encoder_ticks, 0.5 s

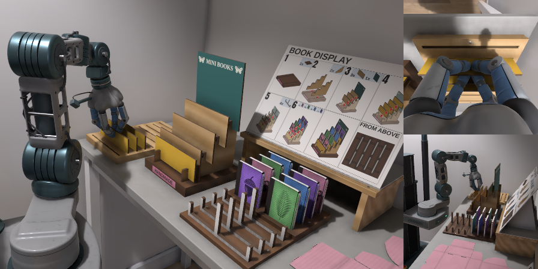R joints -72 14 -14 118 24 65 -19, 326 364 65, 22 4 -97, 56 81 16, 9, tips 0 -14 157, 14 0 157, 0 13 158, -14 0 157. Torso joints 378. Base. Camera 2 -690 492, 50 79 -36, 86 -51 8
1225,2209,1883,3396,2322,2792,1831,9,0,-14,157,14,0,157,0,13,158,-14,0,157,378,0,0,2048

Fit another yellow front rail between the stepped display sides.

1222,2204,1883,3349,2378,2835,1780,0,0,9,142,-20,0,132,0,-21,131,19,0,132,378,0,0,2048
